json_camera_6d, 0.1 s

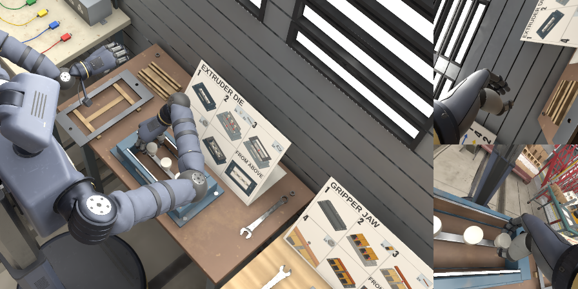R -221 10 1998, -6 49 87, -92 32 -24, 33, tips 15 22 125, 24 70 126, 6 70 126, -10 40 66, -21 39 59. L -324 -294 2014, 43 -29 86, -78 36 51, 20, tips 15 -29 124, 21 -64 125, 4 -64 125, -12 -65 121, -28 -66 109. Base. Camera 2677, 6 -49 -87
{"right": {"position": [-0.221, 0.010, 1.998], "rotation": [0.390, 0.814, -0.431, -0.919, 0.315, -0.237], "gripper": 0.033, "thumb": [0.015, 0.022, 0.125], "index": [0.024, 0.070, 0.126], "middle": [0.006, 0.070, 0.126], "ring": [-0.010, 0.040, 0.066], "little": [-0.021, 0.039, 0.059]}, "left": {"position": [-0.324, -0.294, 2.014], "rotation": [0.459, 0.885, 0.072, -0.778, 0.362, 0.514], "gripper": 0.020, "thumb": [0.015, -0.029, 0.124], "index": [0.021, -0.064, 0.125], "middle": [0.004, -0.064, 0.125], "ring": [-0.012, -0.065, 0.121], "little": [-0.028, -0.066, 0.109]}, "base": [0.000, 0.000, 0.000]}

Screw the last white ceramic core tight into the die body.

{"right": {"position": [-0.221, 0.010, 1.998], "rotation": [0.105, 0.870, -0.482, -0.993, 0.064, -0.099], "gripper": 0.017, "thumb": [0.016, 0.034, 0.123], "index": [0.024, 0.066, 0.125], "middle": [0.006, 0.065, 0.124], "ring": [-0.010, 0.041, 0.064], "little": [-0.021, 0.040, 0.057]}, "left": {"position": [-0.325, -0.294, 2.014], "rotation": [0.459, 0.885, 0.072, -0.778, 0.362, 0.514], "gripper": 0.020, "thumb": [0.015, -0.029, 0.124], "index": [0.021, -0.064, 0.125], "middle": [0.004, -0.064, 0.125], "ring": [-0.012, -0.065, 0.121], "little": [-0.028, -0.066, 0.109]}, "base": [0.000, 0.000, 0.000]}
